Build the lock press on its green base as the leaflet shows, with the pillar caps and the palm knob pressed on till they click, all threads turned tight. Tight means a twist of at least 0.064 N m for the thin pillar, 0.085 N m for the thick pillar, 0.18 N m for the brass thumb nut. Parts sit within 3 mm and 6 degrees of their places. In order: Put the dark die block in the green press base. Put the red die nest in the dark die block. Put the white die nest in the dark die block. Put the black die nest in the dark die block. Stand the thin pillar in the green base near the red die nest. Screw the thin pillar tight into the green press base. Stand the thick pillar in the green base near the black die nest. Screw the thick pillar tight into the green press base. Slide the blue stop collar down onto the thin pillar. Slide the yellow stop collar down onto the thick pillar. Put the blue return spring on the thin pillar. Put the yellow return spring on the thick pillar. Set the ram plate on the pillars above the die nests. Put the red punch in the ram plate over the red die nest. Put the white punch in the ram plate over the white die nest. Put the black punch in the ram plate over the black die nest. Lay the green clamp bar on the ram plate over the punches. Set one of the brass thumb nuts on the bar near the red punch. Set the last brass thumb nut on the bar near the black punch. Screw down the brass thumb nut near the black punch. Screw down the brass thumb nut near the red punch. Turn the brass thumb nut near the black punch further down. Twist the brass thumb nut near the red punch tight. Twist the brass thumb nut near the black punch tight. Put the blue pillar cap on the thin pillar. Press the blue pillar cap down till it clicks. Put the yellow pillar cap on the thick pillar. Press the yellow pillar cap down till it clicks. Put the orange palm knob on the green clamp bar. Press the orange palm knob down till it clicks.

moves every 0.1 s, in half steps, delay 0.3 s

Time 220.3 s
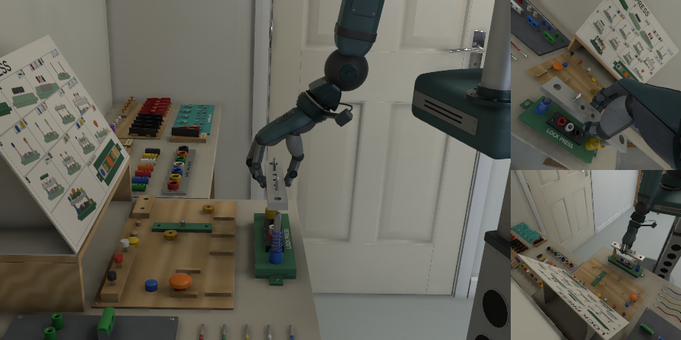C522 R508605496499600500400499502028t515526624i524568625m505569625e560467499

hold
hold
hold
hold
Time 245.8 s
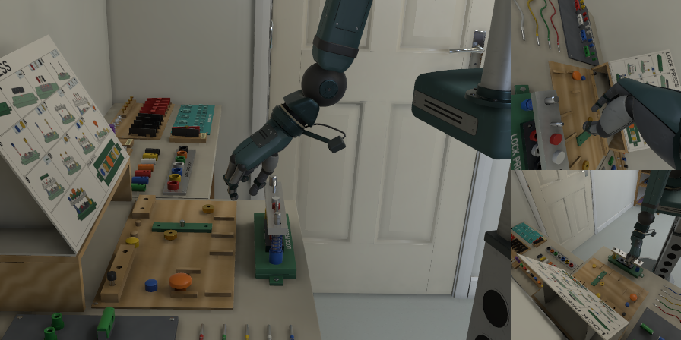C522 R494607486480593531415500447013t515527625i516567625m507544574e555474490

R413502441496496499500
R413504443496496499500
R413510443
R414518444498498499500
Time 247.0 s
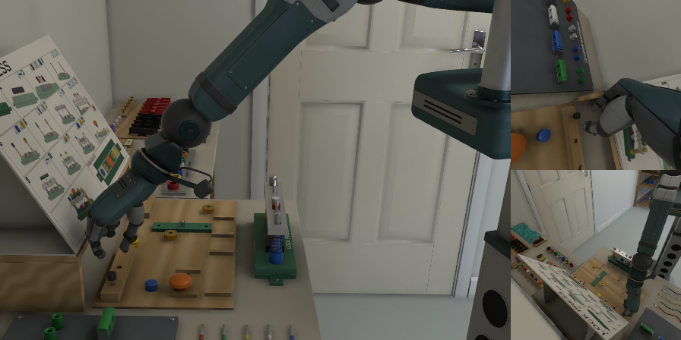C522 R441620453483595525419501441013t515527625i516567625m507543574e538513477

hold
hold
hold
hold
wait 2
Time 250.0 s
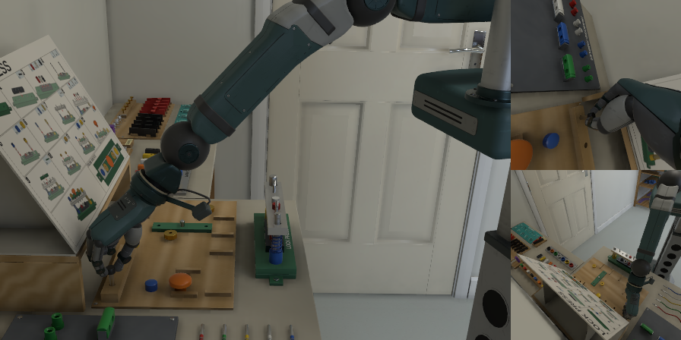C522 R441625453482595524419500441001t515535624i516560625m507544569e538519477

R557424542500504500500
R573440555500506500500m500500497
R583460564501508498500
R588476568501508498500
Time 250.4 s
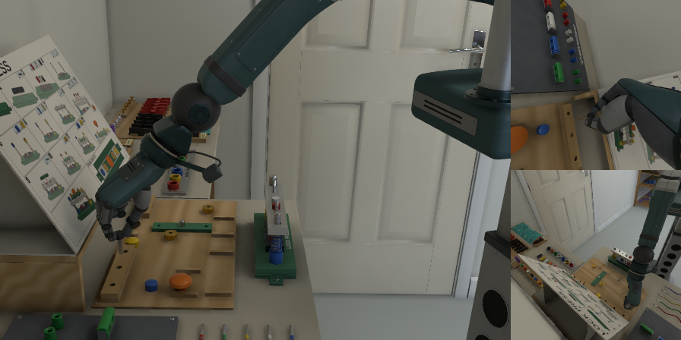C522 R446610456482595525419499442002t515535624i516560625m507544566e541503478

R590488568501508498500m500501499
R590494570501510498500
R592498571501510498500
R590502570501512498500
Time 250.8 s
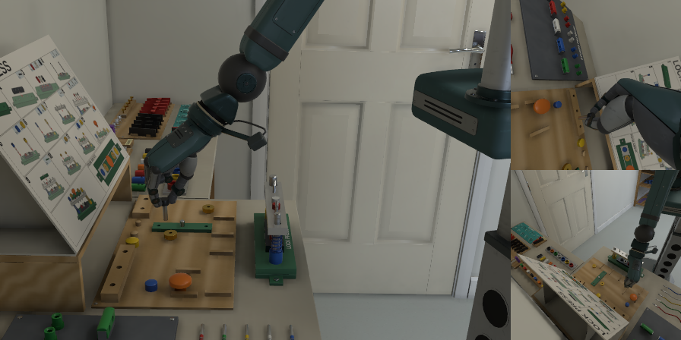C522 R464602469483595526416499446002t515535624i516560625m507544563e548484484

R590502570501512498500
R588502570501512498500
R587502567501514498500
R583504566500514500500
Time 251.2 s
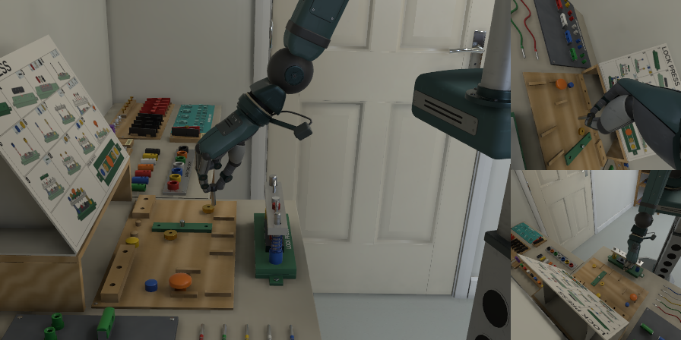C522 R483602483485595527412499453002t515535624i516560625m507545563e555473490

R576506560500514500500
R564510552501512498500
R543510538501508498500
R520506518
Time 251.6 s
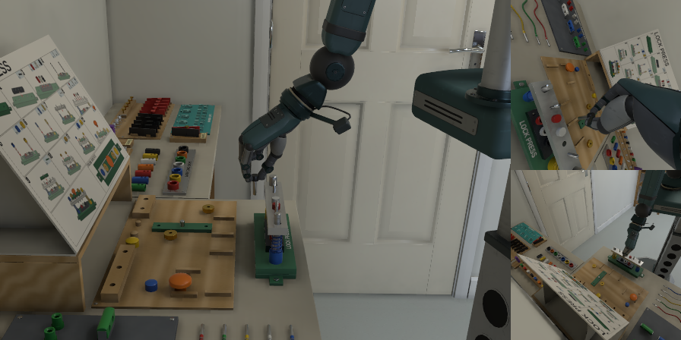C522 R501602496488595528408499461002t515535624i516560625m507545563e560468496

hold
hold
hold
hold
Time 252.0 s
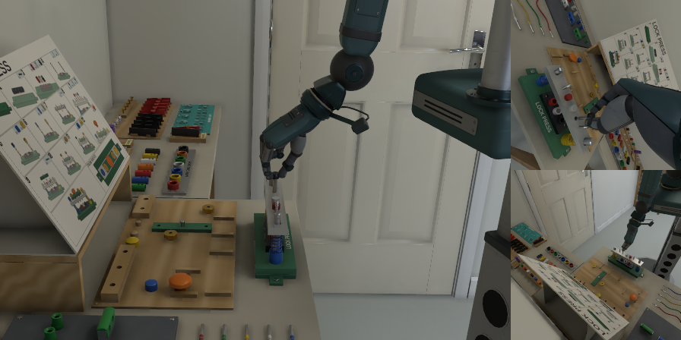C522 R509604502490595529406500466002t515535624i516560625m507545563e561467500

R499498502500500500500
hold
R500500500
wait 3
R501506498
R501514496
R501516498
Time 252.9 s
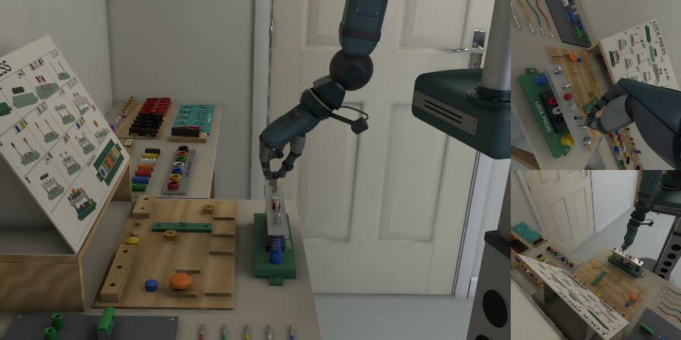C522 R509604502490595529406500466002t515535624i516560625m507545563e561467500

R500516500
R502520501
R504524501
R502526501
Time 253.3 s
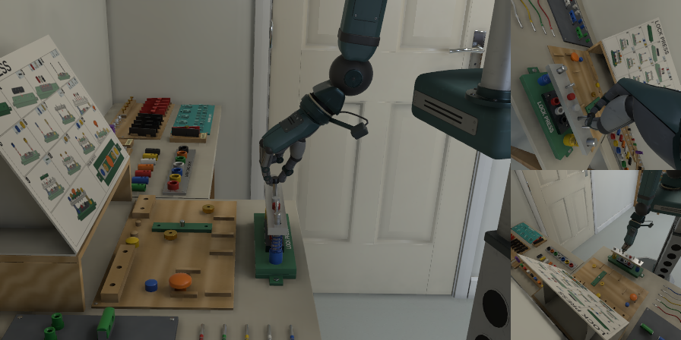C522 R509606502490595528406500466002t515535624i516560625m507545563e559469500

R502524501
R502514501
hold
hold
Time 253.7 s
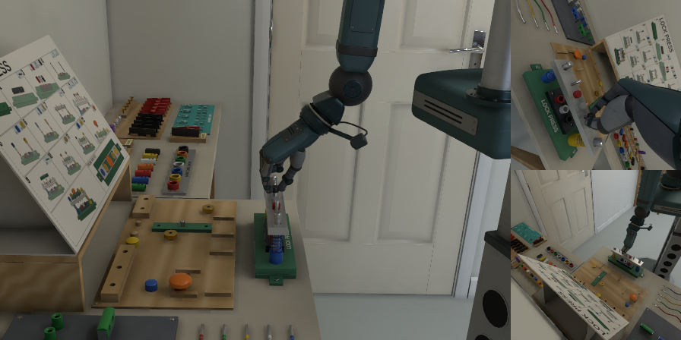C522 R509612502490595529406500466002t515535624i516560625m507545563e555473500

Rt501510497i502490496
Rt500503499i500496499
Rt500499500i500501500
Rt500497500i499503500
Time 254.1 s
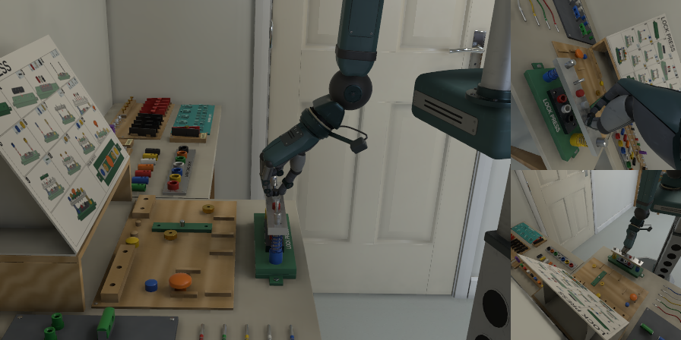C522 R509613502490595529406500466002t515535624i516560625m507545563e554474500

Rt500495500i500505500
Rt500494500i500505500m500498503
Ri500503500m500497505
Rt500498500m499500506
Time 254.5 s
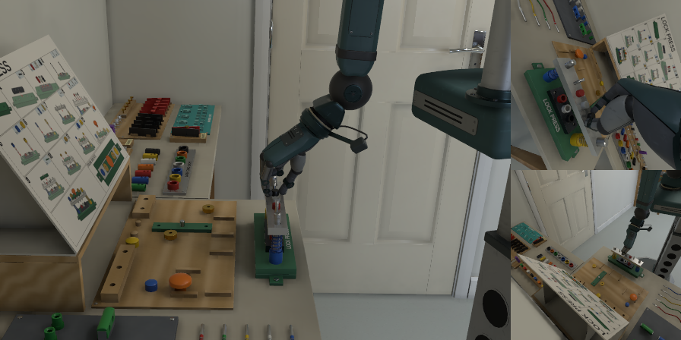C522 R509613502490595529406500466006t515533624i515562625m507545563e554474500

Ri500499500m499500505
Rm500500504
R500498500m500499504
R500482500m500500502
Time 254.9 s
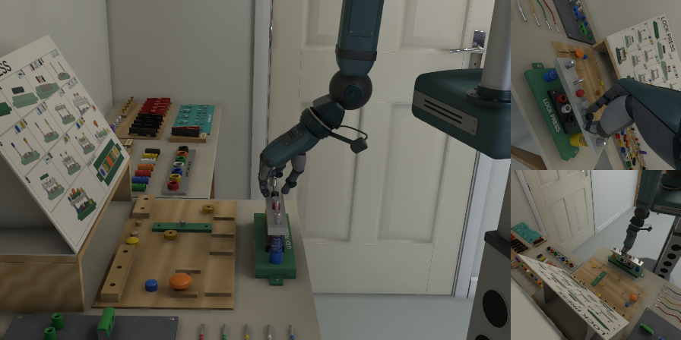C522 R509613502490595529406500466011t515528624i515566626m506543568e554474500

R494464500498502499500m500500502
R472458502494510500500m500501502
R453470505488516499500
R455498505490514497500
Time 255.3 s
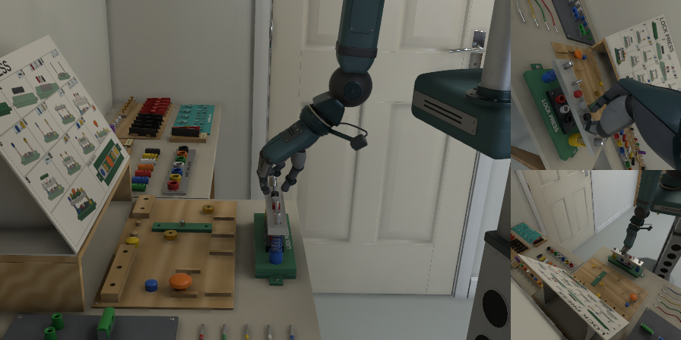C522 R509610502490595528406500466011t515528624i515565626m506542572e555473500

R472524504494510498500
R489524503
hold
R500500500
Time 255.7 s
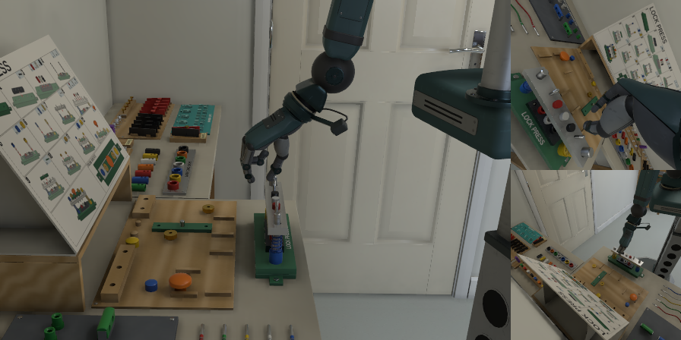C522 R501607503493597523403499474011t515528624i515565626m506543574e558470501

R500498500500500500500
R500500500
R498498499t500505500i500495500
R481490501496506501500
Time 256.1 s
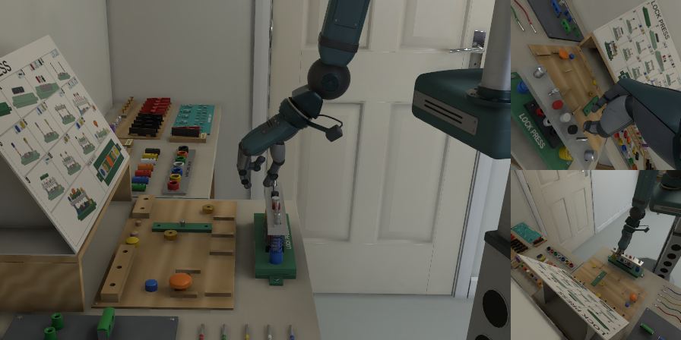C522 R500609503493597522403499476011t515528624i515565626m506543574e555473501

R459480505490514499500t500505500i500494500
R435484508484522497500t500505500i500494500
R420494510480528496500t500504500i501494500
R412516509478530498500t500504500i501494500
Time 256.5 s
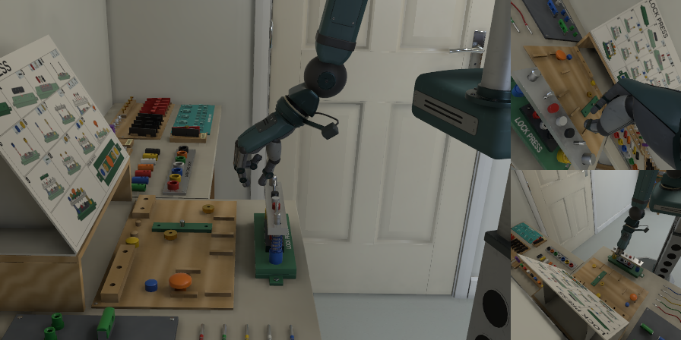C522 R497608503494598520402498479005t515532624i515561626m506543574e555472501

R418538509480528498500t500505500i501494500
R437566509485520500500t500505500
R459586505492512500500t500505500i500497499
R479586502496506501500t500502499i500497499
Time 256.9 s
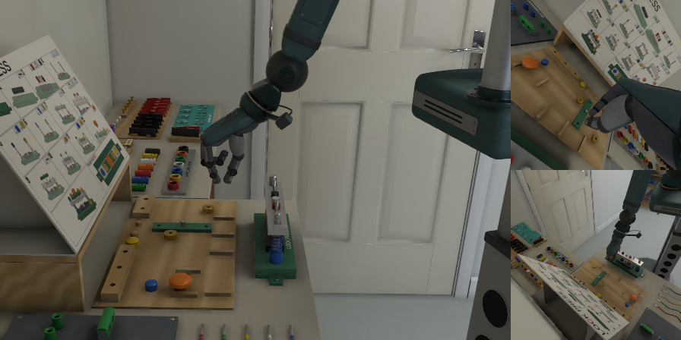C522 R483607504499600508400499496000t515536624i516555626m506543574e552476502

R491568502498504501500t501506498i501492498m500500499
R500538500t501504498i501494498m500500497
hold
Rm500500497
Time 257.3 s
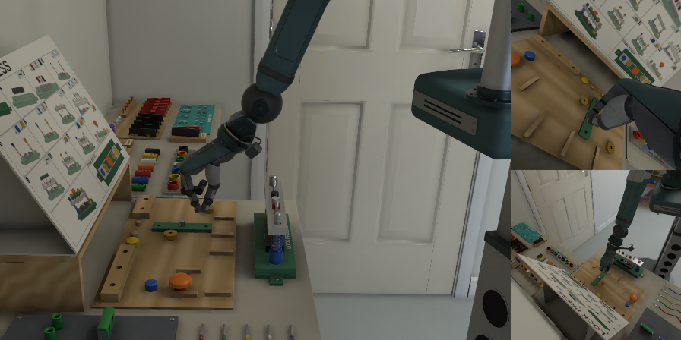C522 R473625505501600500400501507000t515540625i516552626m506543574e543492504

R502500501m500500497
Rt500504499i501496499
hold
hold
hold
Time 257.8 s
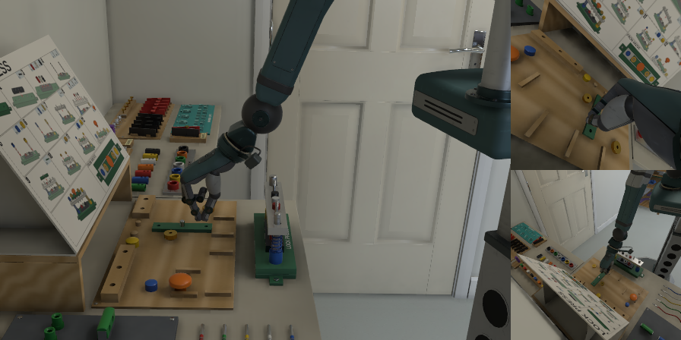C522 R473628505500600500400500508000t515540624i517551625m506543570e541496504

hold
R500520500t500503499
R502538501
R501540502i500497499
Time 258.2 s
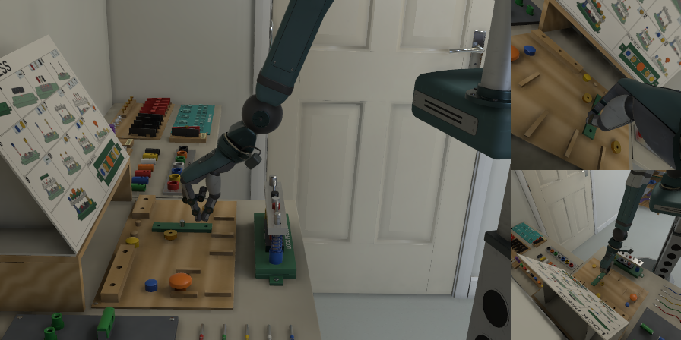C522 R473628505500600500400500508000t515540624i517551626m506543569e541496504

R500530506
R502516513500502500500
R503504524500504500500i501497499
R504500535499508502500
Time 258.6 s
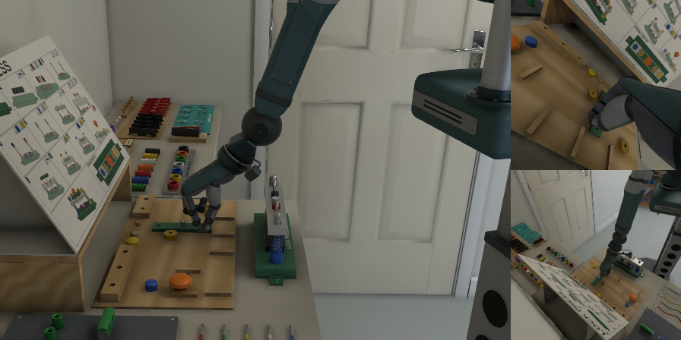C522 R473635506500600500400500508000t515539624i517551625m506543569e539501504

R503500540499508502500
R500500542500508500500
R496500543500508500500t501507497i501493497
R490500541500508500500t502512495i502488495m500501498
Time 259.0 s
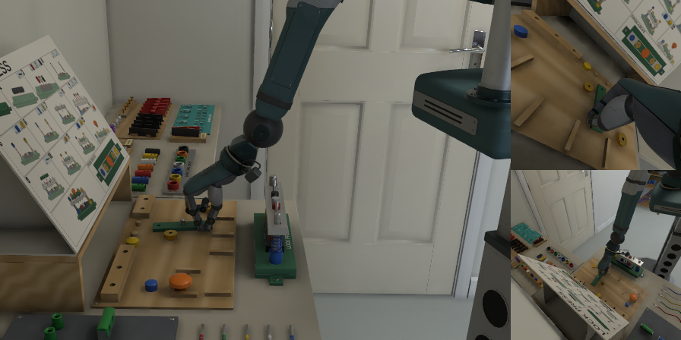C522 R474636511500600500401500512000t515540624i517551625m506543569e539503507

R488500542500506500500t502513495i502487495m500500497
R482498539500506500500t501513496m500500497
R481498536500506500500i500487495m500500497
R481500530
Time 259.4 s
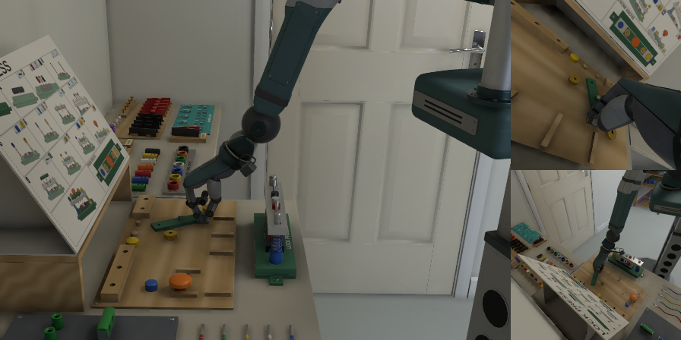C522 R472636519500600500402500517000t515541623i518550625m506544568e539504511

R483500524500502500500t501509497i500491496m500500497
R490500514500502500500t501503499i501500500m500501498
Rt501502499i500502500m500500502
Rm500500506
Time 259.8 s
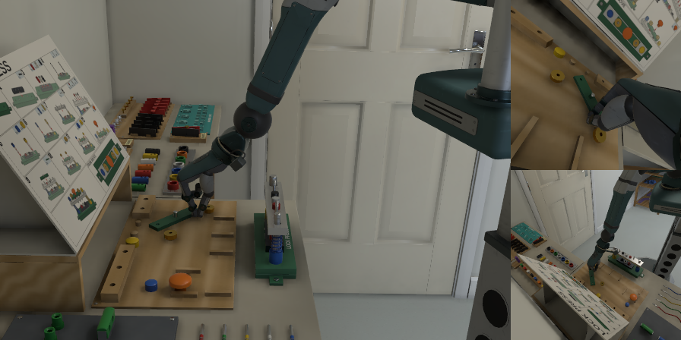C522 R468636526500600500402500521000t514540624i517549625m507544564e539506515

Ri500501500m500499507
Rt501504499
hold
hold
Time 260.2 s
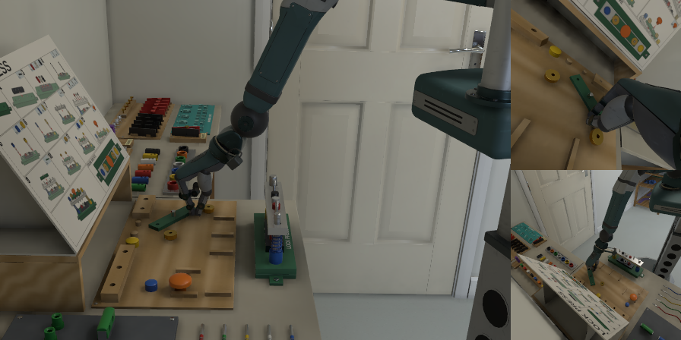C522 R467636527500600500402500521000t514538624i517549625m507544567e539507515

hold
hold
Rm500500501
hold
Rt501503499
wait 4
R491500508m500500499
R485500516500502500500
R482500520
R482500518500502500500t500504498i500502500
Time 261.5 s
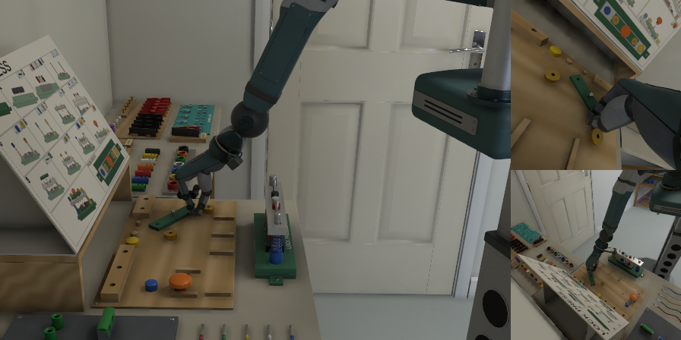C522 R467636527500600500402500521000t514538624i518549625m506543571e539507515

R483500514
R485500510
R485498508i500501500m500500499
R487498509499502502500
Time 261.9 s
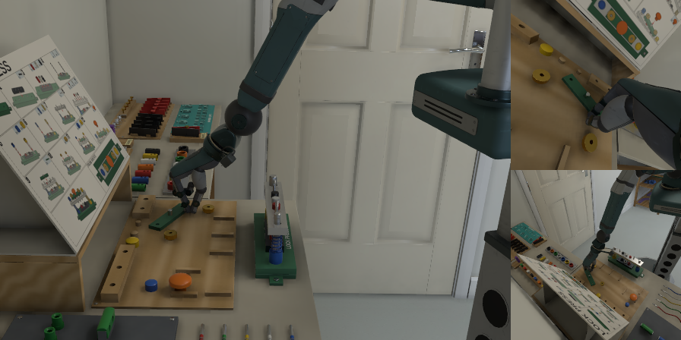C522 R464636531500600500403500523000t514538624i518549625m506543570e539509517

R494496507m500500499
R499490502500500500500m500500499
R502474499i500502500
R502462499
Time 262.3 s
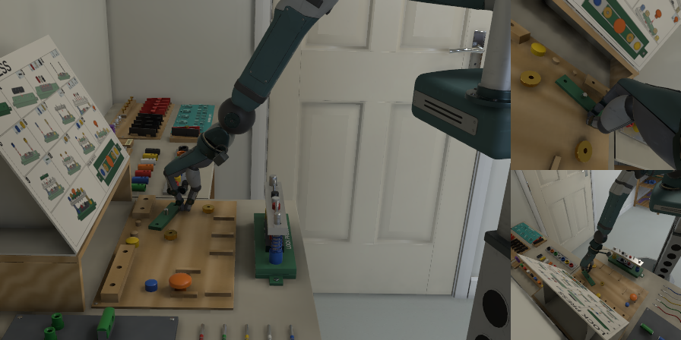C522 R461636533500600500403500523000t514538624i518549625m507543569e539511518

R502472501
hold
hold
hold
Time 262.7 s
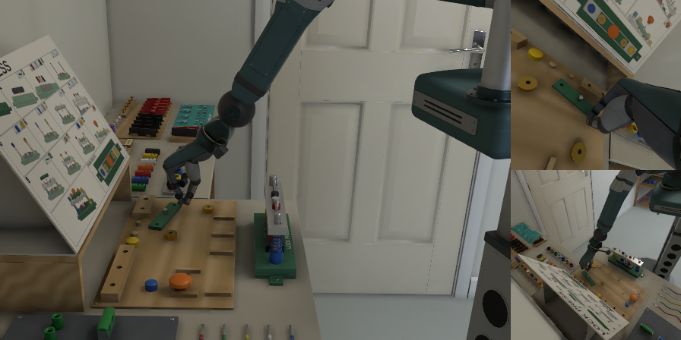C522 R461631533500600500403500523000t514538624i518549625m507543569e539507517

R501482498
R499468498
R492476493500498500500t500503499i500502500
R487496488
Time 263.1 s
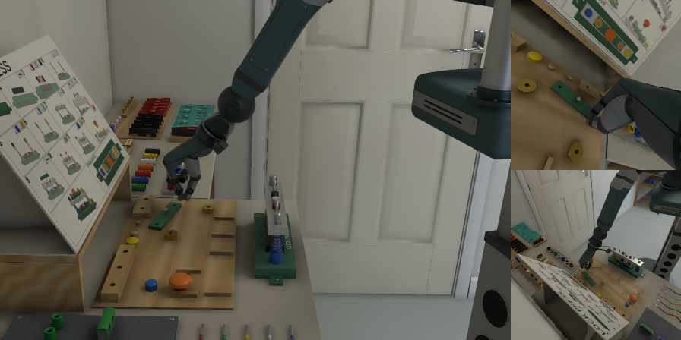C522 R461630533500600500403500524000t514538624i518549625m507543569e540506517

R490502491500498500500i500503500
R497502495i500503500
hold
hold
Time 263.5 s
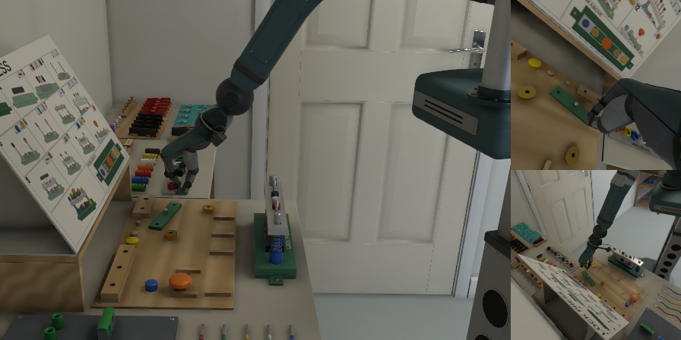C522 R459626531500600500403500523000t514538624i518549625m507543569e540504516

Rt500502499i500503500
Rt500498500i499511502
Rt500483503i499526504m500500501
Rt498460502i498546502m500500504
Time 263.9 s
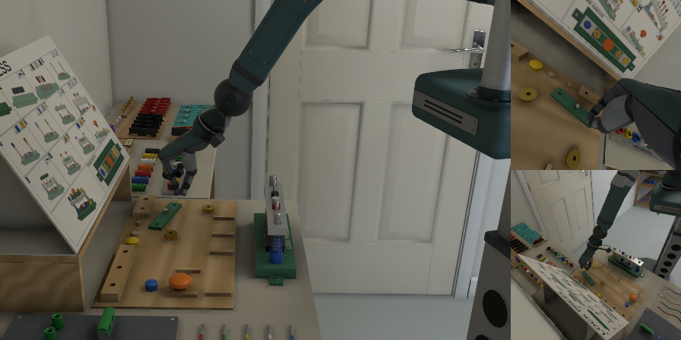C522 R459626531500600500402500522000t514538624i518549625m507543569e540504516

Rt501453498i499552496m500500505
Rt501464496
Ri500520495m500500502
Rt501493498
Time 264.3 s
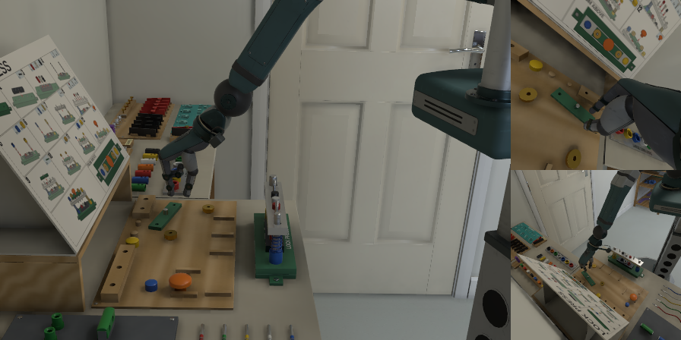C522 R459626531500600500402500522020t513522627i517570629m507543570e540504516

Ri499503499
Rt501510502i499495502
R500498500t500517501i499488502
R500494500t500516499
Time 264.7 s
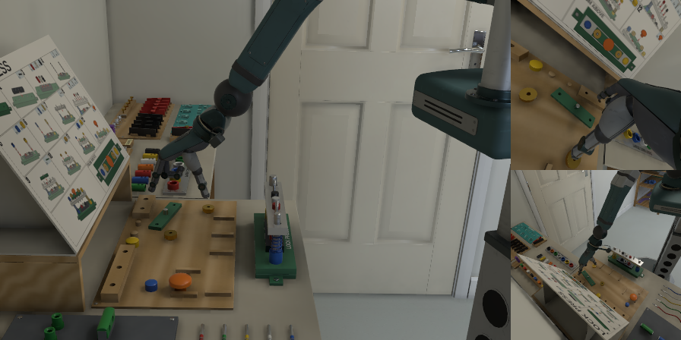C522 R459626531500600500402500522073t514487623i517607624m507543574e540504516

R500492500t500512494i500488498
R499492498t500511487i499488491
R497492497t501511485i500487485
R495492496500498500500t501512488i501488485
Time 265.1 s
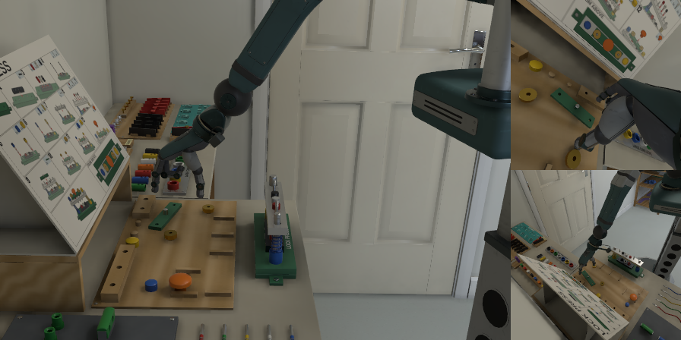C522 R459626531500600500402500522057t515499624i516598625m507543574e540504516

R493492494t501513493i501490490
R492492491500498500500i501490496
R489494488500498500500t501511499i501490499
R487498488500498500500t500499500i500499500
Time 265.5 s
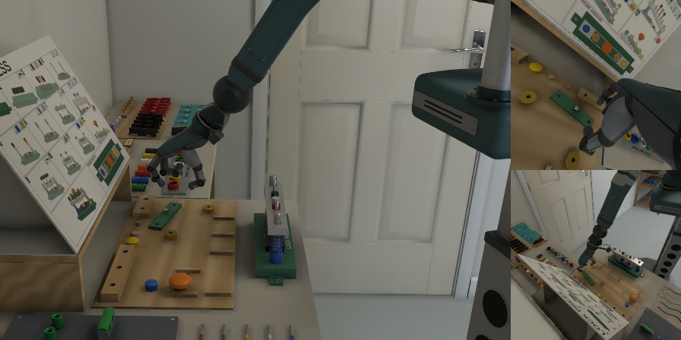C522 R458624530500600500402500522031t516515609i516580611m507543574e540503516

R487502488500498500500t500500499i500499499m500500499
R489506488500498500500t501502500i501495500m500500501
R491512489500498500500t500498500i501497500m499500500
R492516491500498500500t500501500i501494499m500500498
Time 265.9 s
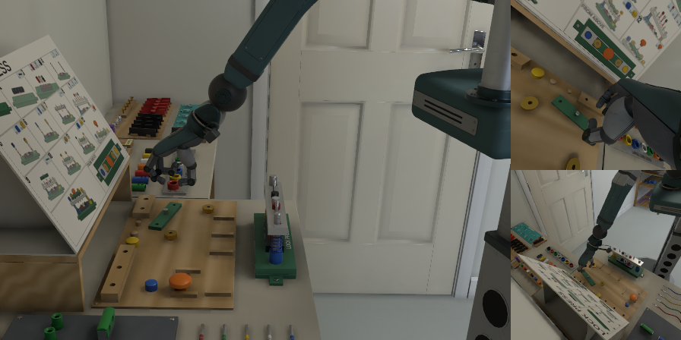C522 R456623528500600500402500520014t517527606i517569608m507543574e540503514

R495516494t500501500i499500500m500501500
R497516497t500503499i500497499m500501500
R499516498t501503500i500499501m500500502
R499514498t500501500i500498500m500500501
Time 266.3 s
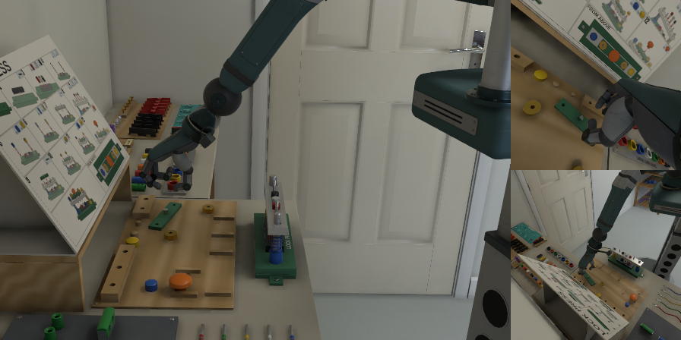C522 R454626526501600500402500519015t517525606i518566607m506543573e539506513

R499512498t500504499i500496499m500500498
R500512500t500501500i500499500m500500501
R500510500t500503499i500497499m500500499
R500506500t500499501i500502501m500500502
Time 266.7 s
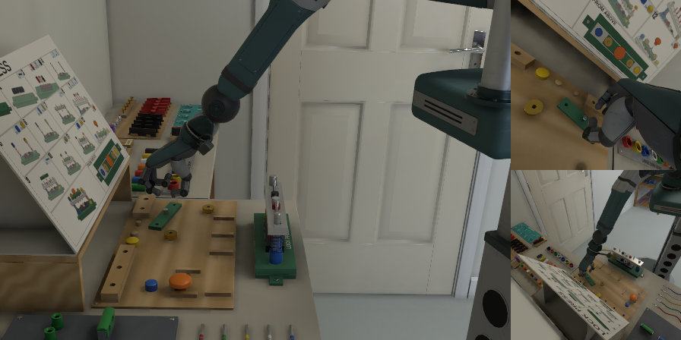C522 R453629525500600500402500518010t518528606i518564607m506543574e538509513

R500506500m500500501
R500506500t500499501
hold
hold
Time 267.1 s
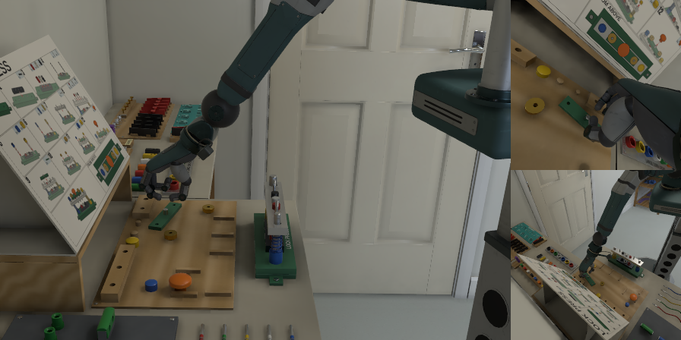C522 R453631525500600500402500518007t517531605i518562607m506543573e538511513

hold
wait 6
R500514500
R502526501
R502532501
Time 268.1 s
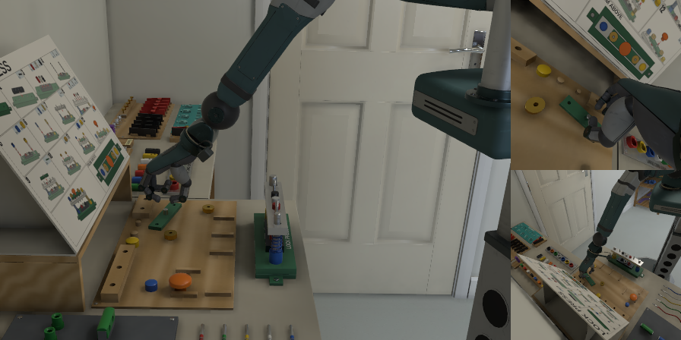C522 R453632525500600500402500518009t517530606i518564608m506543574e538512513

R500528500501500502500
R500518500
hold
hold
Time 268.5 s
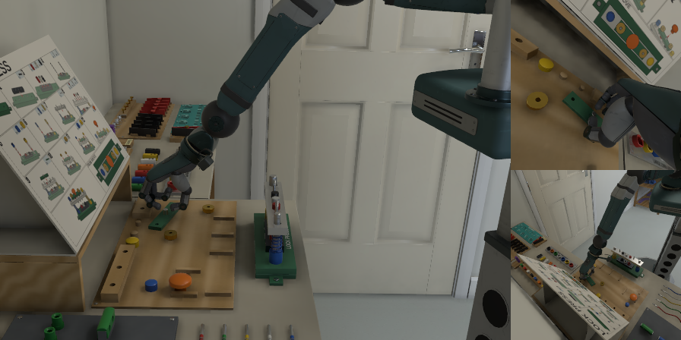C522 R453637525500600500402500518009t517530606i518564608m506543574e537516513

Rt500505500i500495500
hold
hold
Ri500495500
R500500500t500501500i500495500
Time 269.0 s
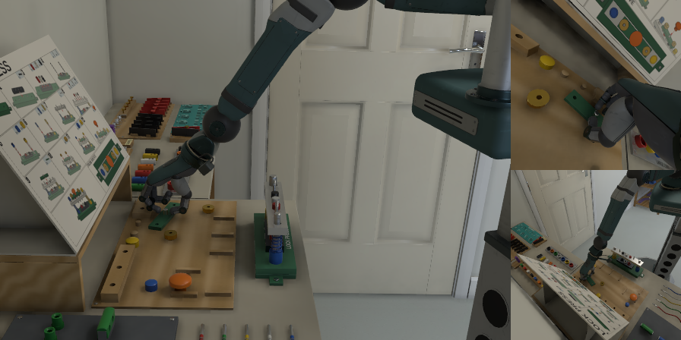C522 R453638525499600500402499518008t517531606i518563608m506543574e537517513

Rt500501500
Rt500499499i500499499
Rt501502498i501497498m500500498
Rt501505497i501495497m500500497
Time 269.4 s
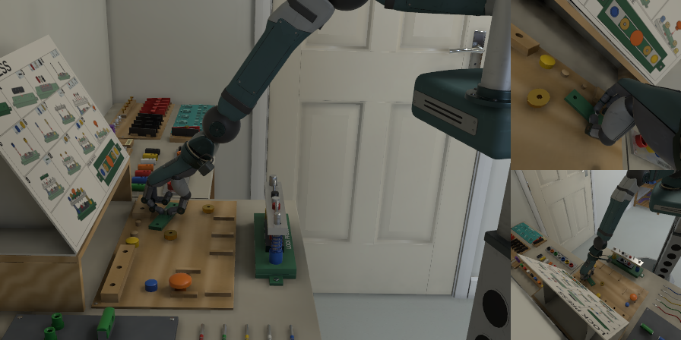C522 R453639525499600500402499518001t517535607i518558608m506543574e537518513

Rt501506497i501495497m500500497
Rt501507497i501494497m500500497
Rm500500497
Rm500500497
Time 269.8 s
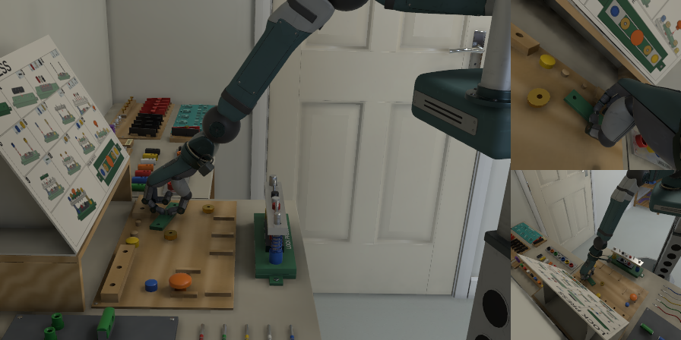C522 R453639525499600500402499518000t518535606i519556607m506543572e537518513

Ri501493497m500500497
R500496500m500500497
R502474501
R502448499m500500497
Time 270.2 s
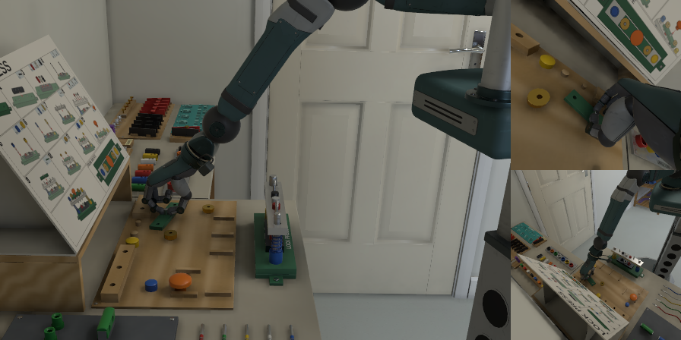C522 R453639525499600500402499518000t518536606i519556608m506544569e537518513

R508420494500500500500
R519404487501498498500
R533402479m500501498
R546408470500496500500
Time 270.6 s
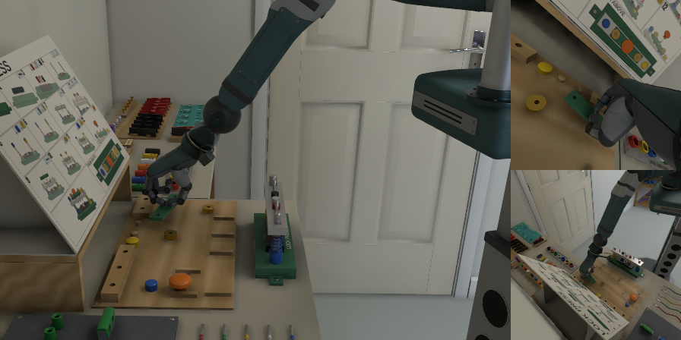C522 R453632525499600500402499518000t518535606i519556608m507544565e537513513

R562424460500494500500
R573440451501494498500
R581458445499492498500
R586472442499492498500
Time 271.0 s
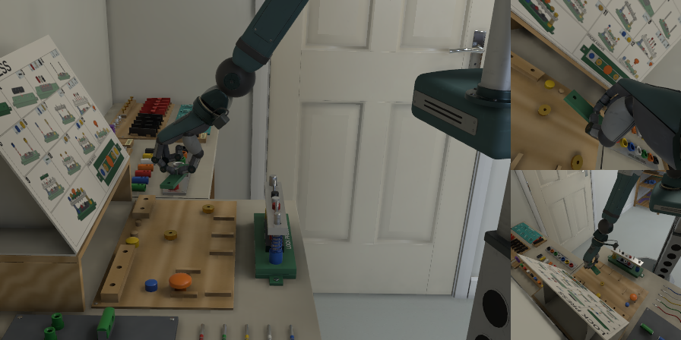C522 R461612520499600500401499516000t518535606i519556608m507545563e543493511

R589486439501490498500
R590494437501488498500
R591500437501488498500
R591502437498488499500
